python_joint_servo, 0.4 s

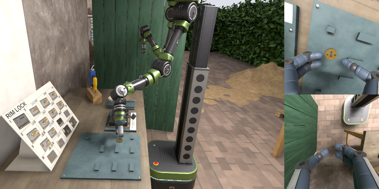R joints 37 0 138 -30 -107 -149, 325 -468 303, -1 0 -100, -8 100 0, 16, tips 0 -17 146, 12 16 147, -12 16 146. L joints 44 22 59 -40 -62 -108, 430 652 25, -1 4 -100, -22 97 4, 42, tips 0 30 130, 12 -29 131, -12 -29 131. Torso joints 789. Base. Camera 339 1507 616, -2 -93 -37, -100 -1 6
right.servo_j([0.642, 0.005, 2.404, -0.529, -1.863, -2.594])
right.gripper.move(0.016)
right.move_thumb(0.000, -0.017, 0.146)
right.move_index(0.012, 0.016, 0.147)
right.move_middle(-0.012, 0.016, 0.146)
left.servo_j([0.768, 0.385, 1.023, -0.706, -1.083, -1.879])
left.gripper.move(0.042)
left.move_thumb(0.000, 0.030, 0.130)
left.move_index(0.012, -0.029, 0.131)
left.move_middle(-0.012, -0.029, 0.131)
torso.move(0.789)
base.move(0.000, 0.000, 0.000)

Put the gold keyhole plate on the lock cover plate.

right.move_middle(-0.012, 0.015, 0.146)
left.servo_j([0.769, 0.403, 0.967, -0.718, -1.062, -1.858])
left.move_thumb(0.000, 0.029, 0.129)
